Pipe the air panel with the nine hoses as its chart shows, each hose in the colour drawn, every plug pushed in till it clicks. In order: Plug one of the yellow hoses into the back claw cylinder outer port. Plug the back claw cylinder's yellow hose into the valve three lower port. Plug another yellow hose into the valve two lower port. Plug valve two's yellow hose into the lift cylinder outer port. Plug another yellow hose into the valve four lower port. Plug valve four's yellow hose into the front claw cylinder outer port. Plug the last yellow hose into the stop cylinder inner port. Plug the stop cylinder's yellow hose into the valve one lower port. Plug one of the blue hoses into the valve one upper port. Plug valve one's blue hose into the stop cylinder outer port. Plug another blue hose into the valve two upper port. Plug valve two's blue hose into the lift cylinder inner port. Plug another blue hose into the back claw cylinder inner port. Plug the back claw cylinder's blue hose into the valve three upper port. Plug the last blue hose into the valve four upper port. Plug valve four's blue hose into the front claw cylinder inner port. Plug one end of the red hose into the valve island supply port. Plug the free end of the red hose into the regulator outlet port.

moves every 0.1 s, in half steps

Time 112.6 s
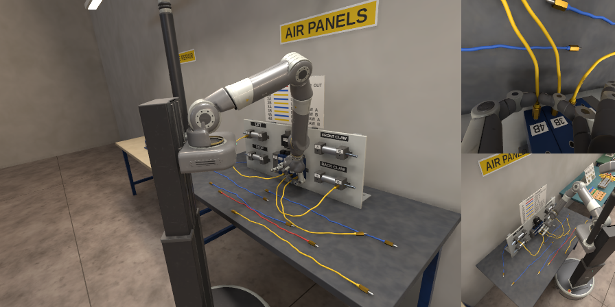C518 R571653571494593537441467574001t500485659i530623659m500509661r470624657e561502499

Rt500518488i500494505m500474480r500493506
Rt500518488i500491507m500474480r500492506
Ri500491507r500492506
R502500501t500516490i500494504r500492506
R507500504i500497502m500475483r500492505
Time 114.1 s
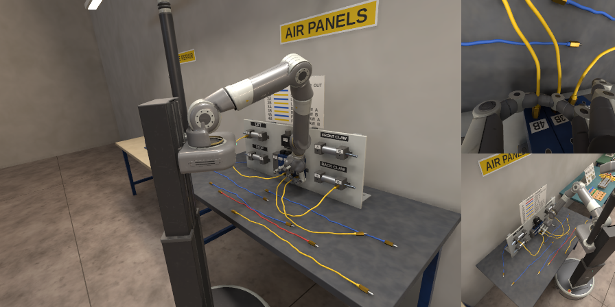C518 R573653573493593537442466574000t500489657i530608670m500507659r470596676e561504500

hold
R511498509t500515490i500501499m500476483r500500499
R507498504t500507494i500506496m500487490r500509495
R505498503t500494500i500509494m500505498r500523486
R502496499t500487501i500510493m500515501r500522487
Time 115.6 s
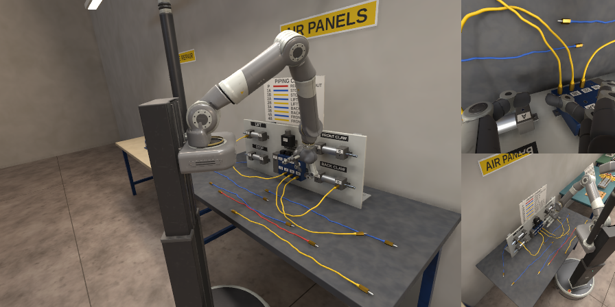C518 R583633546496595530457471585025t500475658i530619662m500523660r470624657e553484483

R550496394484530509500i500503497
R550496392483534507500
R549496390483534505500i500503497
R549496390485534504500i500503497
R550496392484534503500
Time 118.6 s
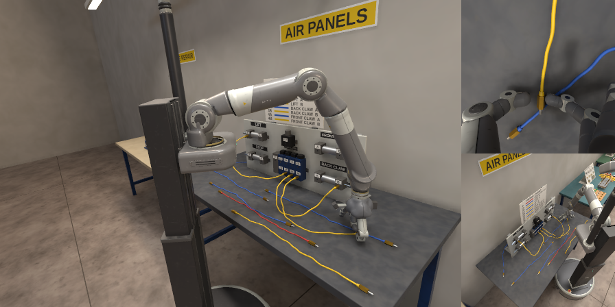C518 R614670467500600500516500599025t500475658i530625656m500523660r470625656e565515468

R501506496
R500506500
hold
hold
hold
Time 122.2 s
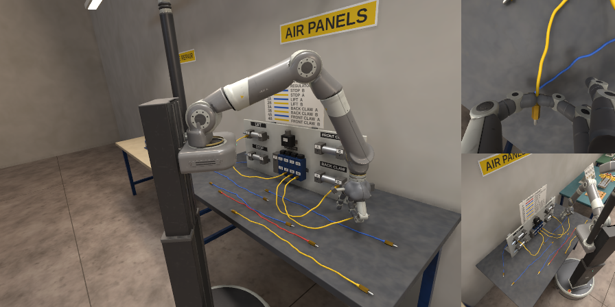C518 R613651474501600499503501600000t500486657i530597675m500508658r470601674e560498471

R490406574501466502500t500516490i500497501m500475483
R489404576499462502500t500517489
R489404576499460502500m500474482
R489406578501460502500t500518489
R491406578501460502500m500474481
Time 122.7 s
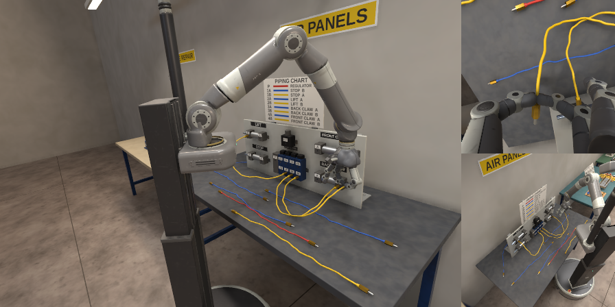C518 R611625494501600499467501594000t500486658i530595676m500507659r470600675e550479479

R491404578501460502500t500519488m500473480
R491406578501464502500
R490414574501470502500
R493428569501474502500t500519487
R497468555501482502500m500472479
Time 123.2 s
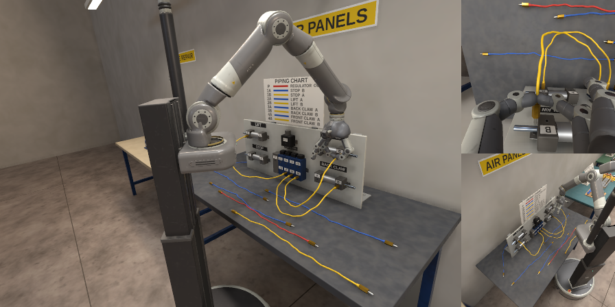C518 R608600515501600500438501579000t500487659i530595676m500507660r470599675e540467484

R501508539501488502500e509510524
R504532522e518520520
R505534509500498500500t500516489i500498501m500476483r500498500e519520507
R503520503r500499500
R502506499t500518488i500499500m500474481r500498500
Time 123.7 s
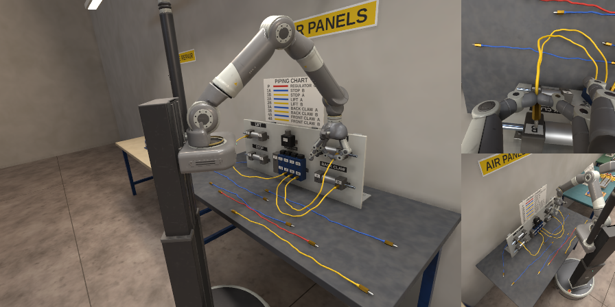C518 R608606520500600500434500575000t500487659i530594677m500507661r470598675e543470487

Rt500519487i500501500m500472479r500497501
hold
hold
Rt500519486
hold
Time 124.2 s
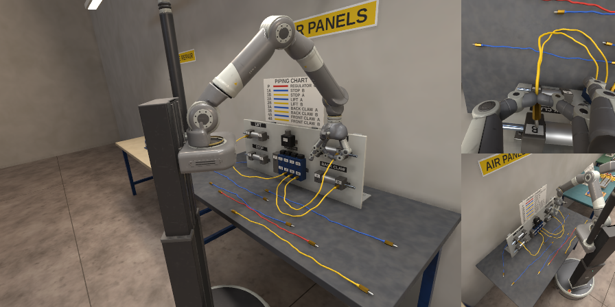C518 R608606520500600500434500575000t500487659i530595677m500507661r470595676e543470487

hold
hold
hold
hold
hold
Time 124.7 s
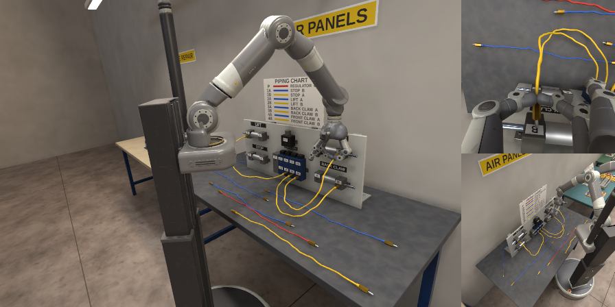C518 R608606520500600500434500575000t500487659i530595677m500507661r470595676e543470487

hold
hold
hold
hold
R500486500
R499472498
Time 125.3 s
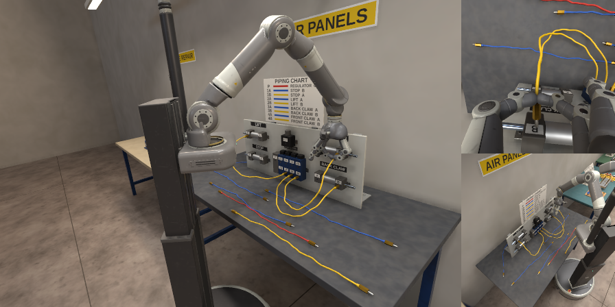C518 R608605520500600500434500575000t500487659i530595677m500507661r470595676e542470487

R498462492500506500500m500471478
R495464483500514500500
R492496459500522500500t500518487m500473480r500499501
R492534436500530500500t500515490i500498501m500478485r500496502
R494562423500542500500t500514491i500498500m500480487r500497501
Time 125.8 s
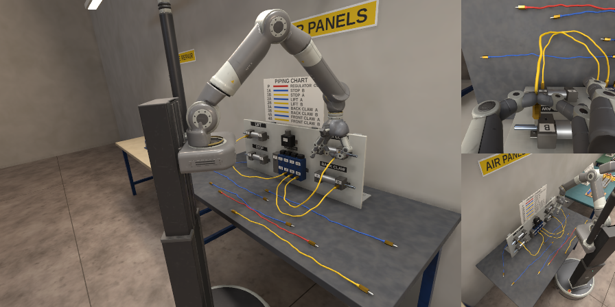C518 R607602511501600500447501585000t500487659i530594677m500507661r470594677e539466484

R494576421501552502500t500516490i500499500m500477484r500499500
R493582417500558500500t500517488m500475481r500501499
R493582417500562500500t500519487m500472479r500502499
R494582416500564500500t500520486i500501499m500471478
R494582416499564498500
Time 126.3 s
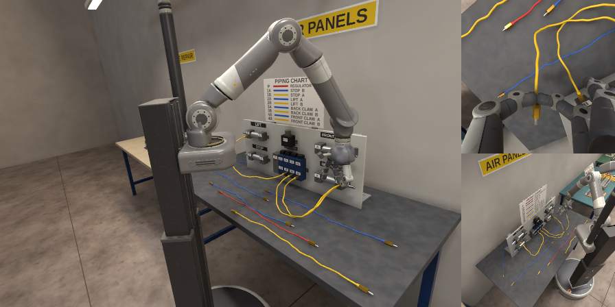C518 R605625489499600500501500600000t500487660i530593677m500507661r470593677e548476478

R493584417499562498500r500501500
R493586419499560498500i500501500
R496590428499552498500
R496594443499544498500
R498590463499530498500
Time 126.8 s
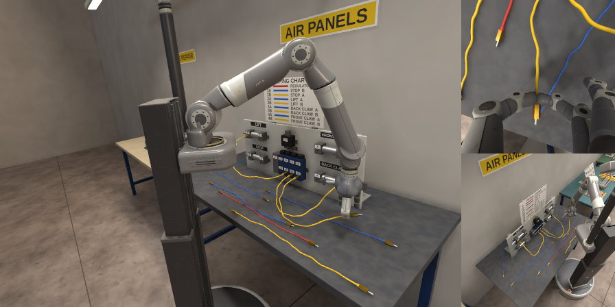C518 R603650468500600500553500585000t500487660i530595676m500507661r470595676e558493471

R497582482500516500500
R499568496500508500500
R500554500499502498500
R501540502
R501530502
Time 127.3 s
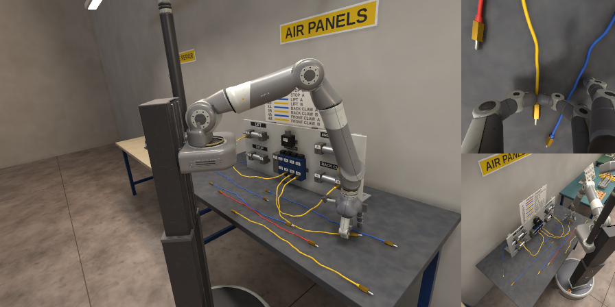C518 R603668465499600500560500580000t500487660i530594676m500507661r470594676e564508470

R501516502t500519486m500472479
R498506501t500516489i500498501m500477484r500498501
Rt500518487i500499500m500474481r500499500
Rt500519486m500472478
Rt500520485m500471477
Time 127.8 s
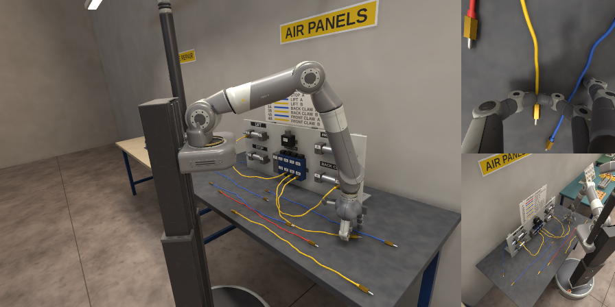C518 R603669466501600501560498580000t500487660i530595676m500507661r470595676e564509468

hold
R499504502t500520486i500500501m500471478r500500501
R497508503t500513490i500508497m500481485r500505498
R494512502495500504500t500500496i500513493m500500495r500516491
R497512503t500490498i500518489m500514499r500522487
R500512506495498506500t500488499i500515491m500516499r500524484
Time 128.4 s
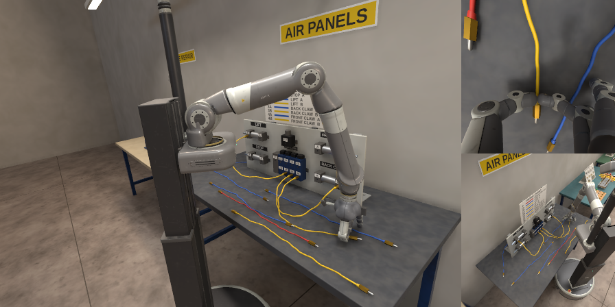C518 R603671465501600500560499580001t500485657i530606670m500510658r470608669e564510469

R499508504t500488500i500521484m500515501r500518486
R498498501t500494501i500517486m500506501r500509492
R500468500t500498500i500512489r500504497e495474518
R502436499i500502498
R500426500i500498502
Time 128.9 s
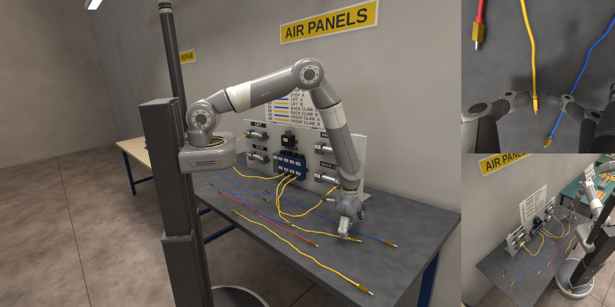C518 R603665466499600499559501581025t500475657i530628654m500523660r470626656e563505472

R498434501i500497503r500499501
R499462498
R502488499
hold
hold
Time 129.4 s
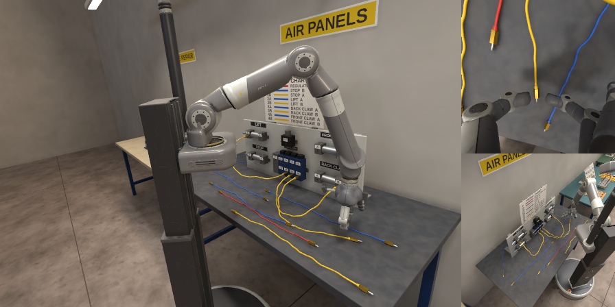C518 R603656466499600499559502580025t500475658i530625656m500523660r470625657e560498473

hold
R508526491501492498500
R516552483501484498500
R514560483502486499500
R510550491502492499500
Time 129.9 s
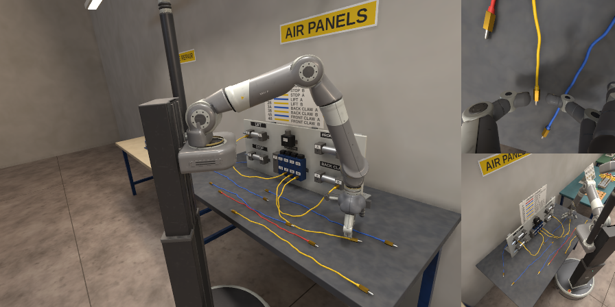C518 R605665463499600500552501585025t500475658i530625656m500523660r470625657e563506469

R503540497
R500530500
R500518500
R500506500
hold
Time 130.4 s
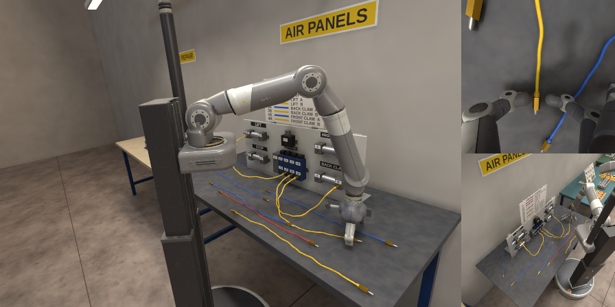C518 R606672463500600500551500586025t500475658i530625657m500523660r470625657e565513467

hold
hold
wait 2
Rt500505500m500495500
hold
Rm500495500
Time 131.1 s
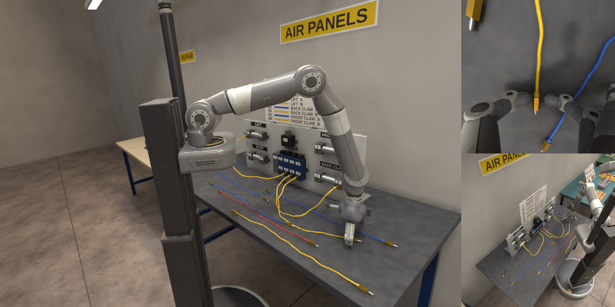C518 R606671463500600500551500586018t500478658i530625657m500520660r470625657e565513467

Rt500503500m500495500
Rt500503500m500495500
Rt500503500m500495500
Rt500504500m500495500
Rt500504500m500495500
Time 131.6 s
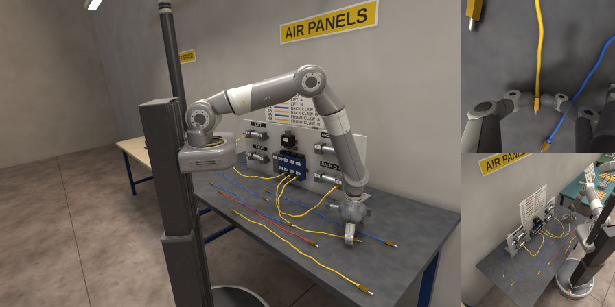C518 R606671463500600500551500586008t500482658i530625657m500513660r470625657e565513467

Rt500499500m500498500
Rt500505496i500497503m500490494r500498502
Rt500512492i500493506m500480486r500494505
Rt500518488i500493506m500473480r500492506
Rt500517489i500492506m500474481r500493506
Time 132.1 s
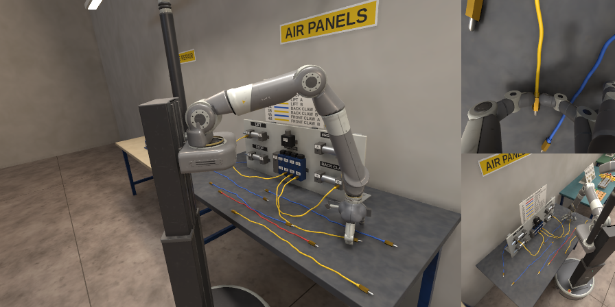C518 R606672463500600500551500586006t500482658i530620661m500511660r470619661e565513467

Rt500519489i500492506m500473481r500492506
Ri500492506r500492506
Rt500518488i500492505r500492506
Ri500492505m500472480r500492505
Ri500492505r500492505
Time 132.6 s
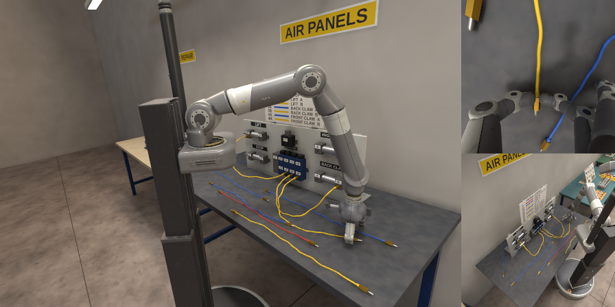C518 R606671463500600500551499586005t500483658i530610668m500512661r470611668e564512467

Ri500492505r500495503
Ri500492505r500493504
hold
Ri500492505r500493504
Ri500492505r500492504
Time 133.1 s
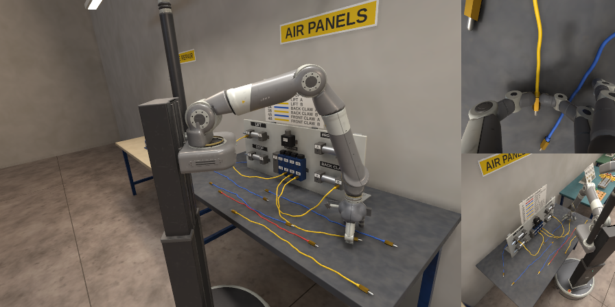C518 R606671463501600501551499586005t500483658i530607670m500512661r470607670e564512466

R497494497
R497478497496498501500i500494504r500492504
R498460501496494501500i500496502r500492504
R499442511499488502500r500494503
R501428525501480502500
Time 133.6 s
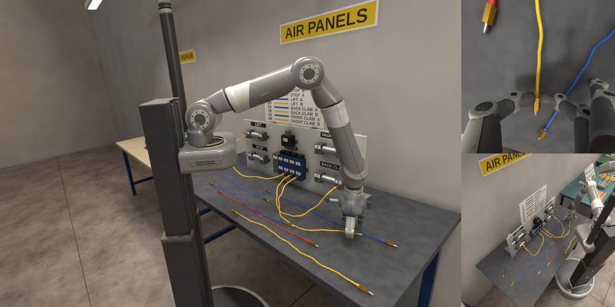C518 R606662464501600500547500588005t500483658i530600674m500512661r470597675e562504467

R500418544500472500500i500499500
R501410562498462501500i500498501
R501406575499454502500
R502406580501448502500i500497501r500499500
R502406580501444502500e463438531
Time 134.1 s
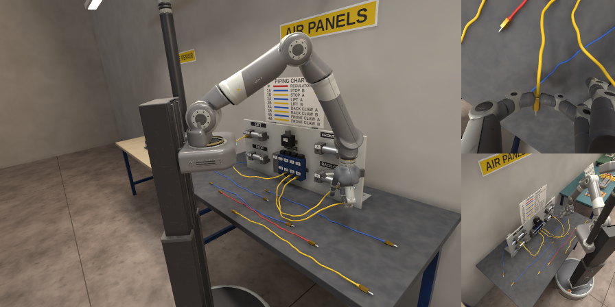C518 R606638481501600500510500600005t500483658i530598675m500512661r470595676e554485475

R502406580501444502500
R501406583500444500500i500498501
R501406583500444500500
R502404580501446502500
R504410578499452502500
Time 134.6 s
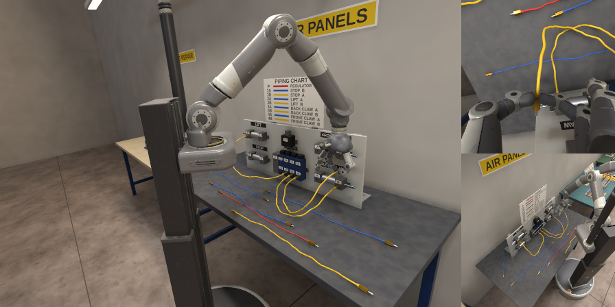C518 R606611504501600500457500590005t500483658i530595677m500512661r470594676e542470481

R504418578501460502500
R504446570501470502500
R506488550500478500500
R507522531501486502500
R508536512
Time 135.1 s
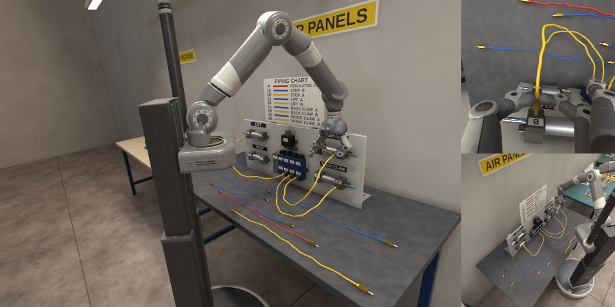C518 R608601520500600500434500575005t500483658i530594677m500512661r470594676e541468486

R503530503
R500514500
hold
hold
hold
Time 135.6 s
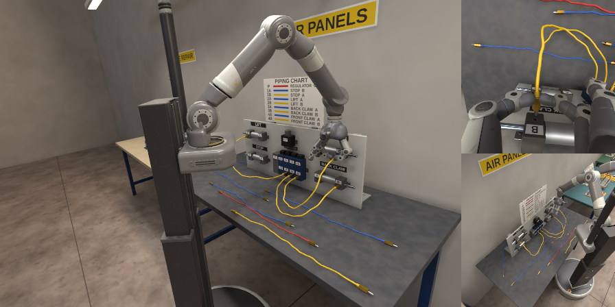C518 R608605520500600500434500575005t500483658i530594677m500512661r470594676e543470486

hold
hold
hold
hold
hold
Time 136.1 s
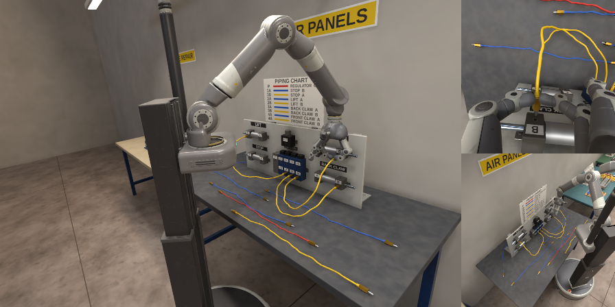C518 R608605520500600500434500575005t500483658i530594677m500512661r470594676e543470486

hold
hold
hold
R502500501
R506500505
R508500506
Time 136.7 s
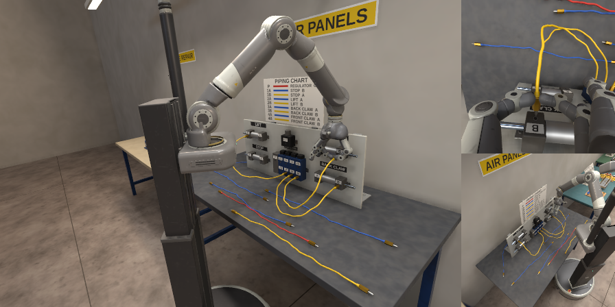C518 R609606521500600500434500575005t500483658i530594677m500512661r470594676e543471486

R509500508
R506500507
R506500507
R506498507
R506498505
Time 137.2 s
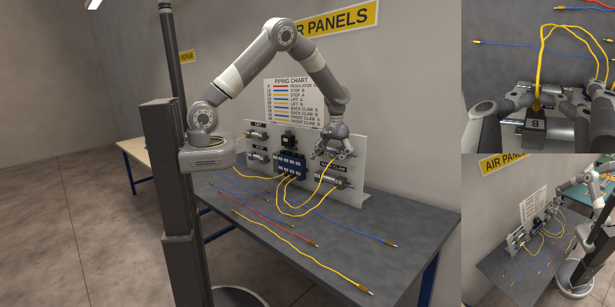C518 R611605522500600500434500575005t500483658i530594677m500511661r470594676e544472487

R504498505
R504496507
R505496509
R505496511499498498500
R508496512
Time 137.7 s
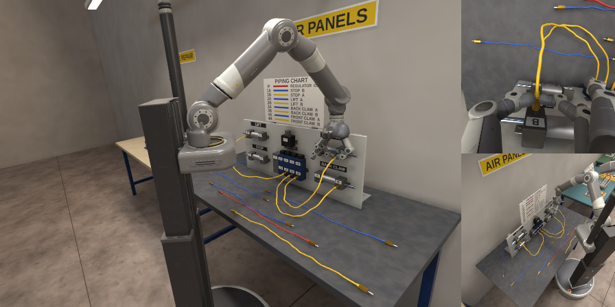C518 R612605523500600500434500575005t500483659i530594677m500511661r470594676e545473488

R510496514
hold
hold
R505498509
hold
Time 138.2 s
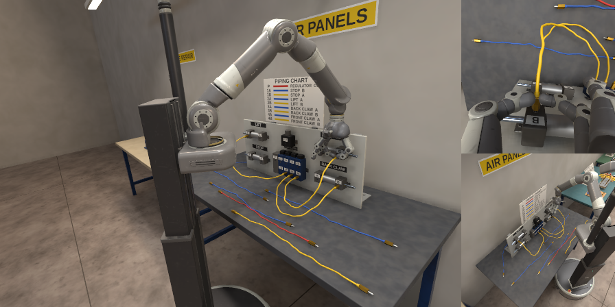C518 R612605524500600500434500575005t500483659i530594677m500511661r470594676e545473489

hold
R504498505t500511493m500484490
R501498504t500501499m500498499
R501498502t500498500m500501500
R499500498502500499500t500497500m500503500
R491504490506502492500t500496500m500504500
R484508482513504486500t500496500i500507497m500506500r500507497
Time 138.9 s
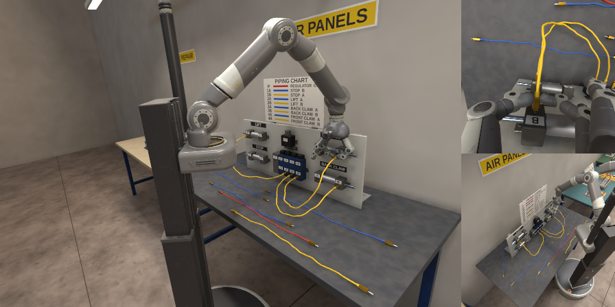C518 R612606523503600502434501575010t500480659i530594677m500514661r470594676e544471487

R480508481514506483500t500499499i500517491m500505499r500516491
R482506482514506483500i500523486m500503499r500517491
R490504493509504489500t500502500i500519487m500501500r500516490
Ri500512491r500513491
Rt500501500i500508493m500499500r500512491
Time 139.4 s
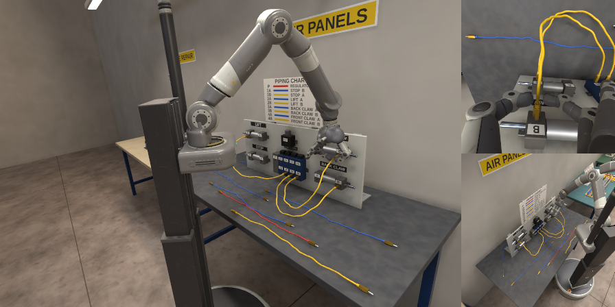C518 R608607520514598511438501578015t500480658i530619662m500518660r470616664e539466481

hold
Ri500503497r500505496
Ri500502498
Rt500504500m500496500
Rt500505500m500495500
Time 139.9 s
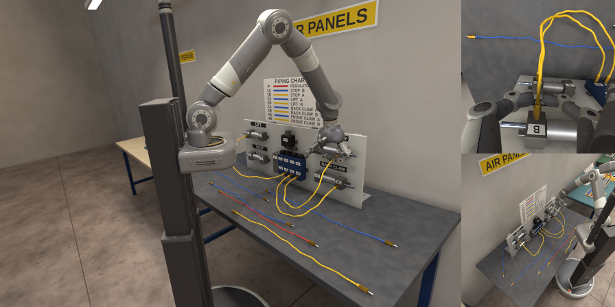C518 R608607520514598511438500578011t500482658i530624657m500516660r470624657e539467481

Rm500495500
Rt500504500m500495500
Rt500504500m500495500
Rt500504500m500495500
Rt500505499m500494499
Rt500505499m500498499
Rt500507495i500497503m500488493r500499501
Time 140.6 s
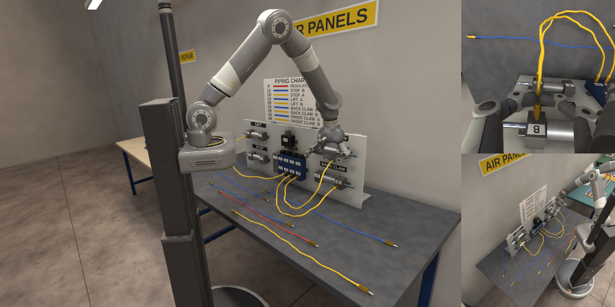C518 R608607520514598511438501578001t500487659i530624657m500511662r470624657e539467481

Rt500513491i500494505m500478485r500495504
Rt500517487i500493506m500471479r500491507
Ri500492506r500492506
R501500502i500492506r500492506
R505500503t500516489i500492506m500475482r500492505
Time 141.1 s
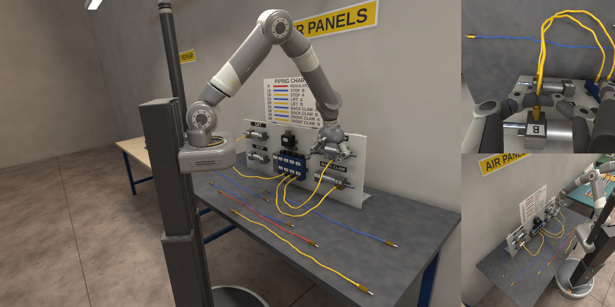C518 R608607520514598511438500578000t500489657i530614666m500507659r470614666e540467482

R507498504i500492505r500492505
R509498508i500492505r500492505
R510498512i500492505r500492505
R512496513i500492505r500492505
R515496515i500492504r500491504
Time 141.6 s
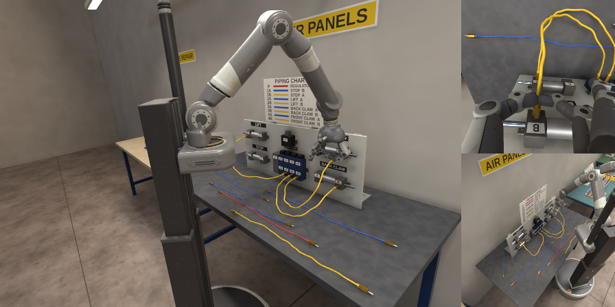C518 R609607521514599510438500578000t500489657i530602673m500507659r470601673e540467482

R515498516499498498500r500494503
R518498518i500496502r500495502
R518496520i500496501
R518496518i500497501
hold
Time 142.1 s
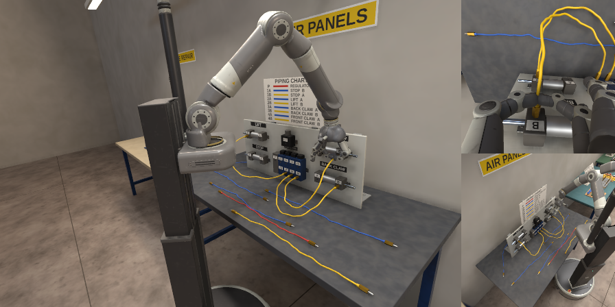C518 R610607522514598510438501578000t500489657i530594676m500507659r470595676e541468483

hold
R509498510
R506498507t500509493i500508496m500484488r500507497
R503498503t500496499i500520489m500501497r500520489
R500496500t500488500i500523486m500514500r500522486
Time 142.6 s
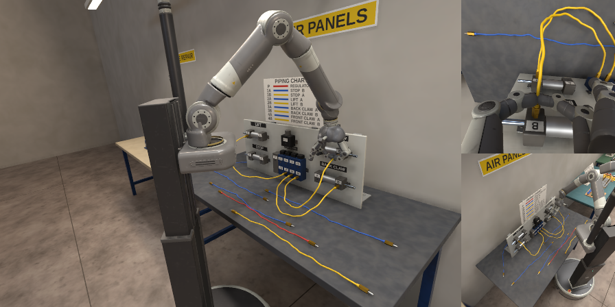C518 R610607522515598510437501578000t500486657i530607670m500510659r470608670e540467483

R499484498t500486501i500520487m500516501r500522484
R497472497t500488501i500513490m500515501
R491460492t500494501i500507494m500506501
R485450492t500499500
R467450493498492501500i500504496m500498500
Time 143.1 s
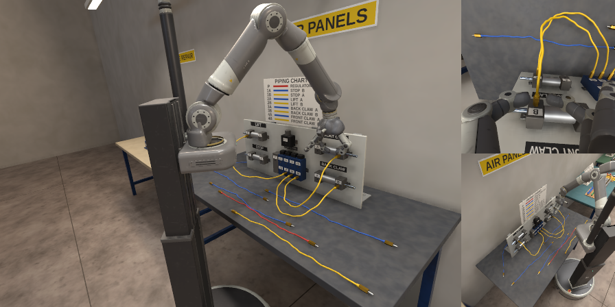C518 R607597521515598510436501577026t500474658i530621661m500524660r470624657e534462481

R445462491496484501500
R420496490494474502500i500505496
R402532493492466502500
R398556498492460502500
R401562502492456500500i500501499
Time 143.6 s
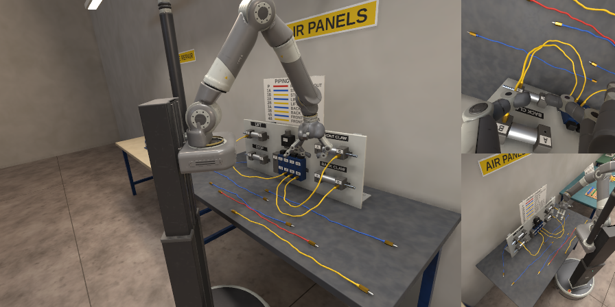C518 R583602519511599508416505554024t500475657i530625657m500522660r470625657e525455480

R401566504492452500500
R400568506490450503500e512510542
R403572511490448503500e517516560
R409572518492448502500
R423560516495458504500
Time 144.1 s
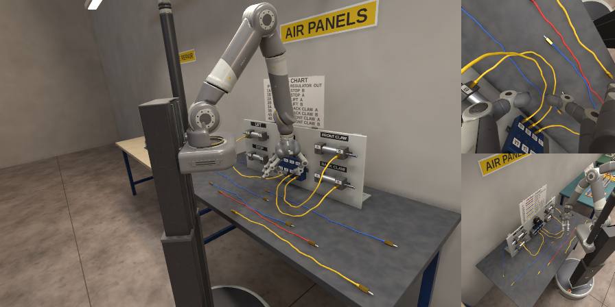C518 R556622522507600505400506507024t500475658i530625657m500522660r470625657e529459493

R439548511495466504500
R445544510494470502500
R448544513496472501500
R448542515497472503500
R449542511497474503500
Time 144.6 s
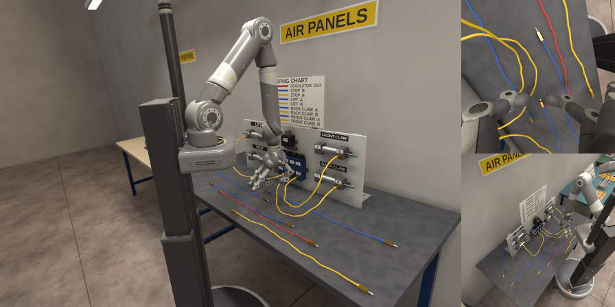C518 R541634526503600503402503478024t500475658i530625657m500522660r470625657e529466517

R446544509496474501500e475540599
R432554516496470501500e472554606
R420566519496468501500e463572617
R421568516496470501500e450578616
R429560514499476502500e445574599
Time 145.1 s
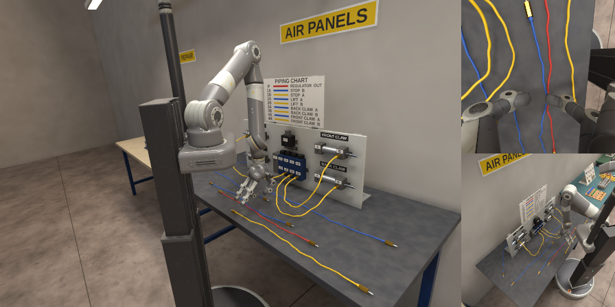C518 R522651530501600500412501452024t500475658i530625657m500522660r470625657e520483547

R455536509501488502500e463546559
R484512503500496500500e487516518
hold
hold
hold
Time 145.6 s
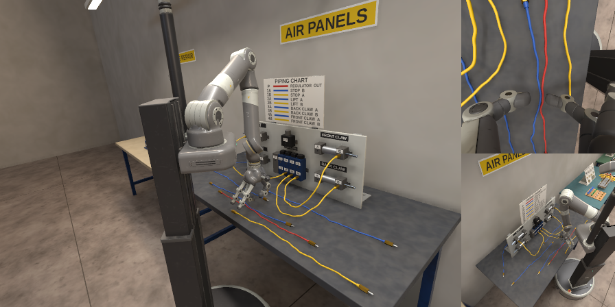C518 R518654531501600500414500449024t500475658i530625657m500522660r470625657e515489555

hold
B492500501
R501500498 B477500501
R496498499 B462500501
B453500501
